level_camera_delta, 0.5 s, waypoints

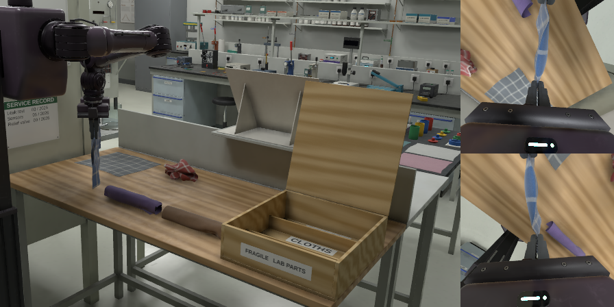R -492 468 1794, 0 100 0, 98 0 21, 2. L -522 469 1934, 0 100 0, -98 0 -21, 2. Base. Camera 1544, 1 28 96, 100 -4 0

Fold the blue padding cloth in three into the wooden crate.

R547468495499471500498 L512468484500471500499 B500500500
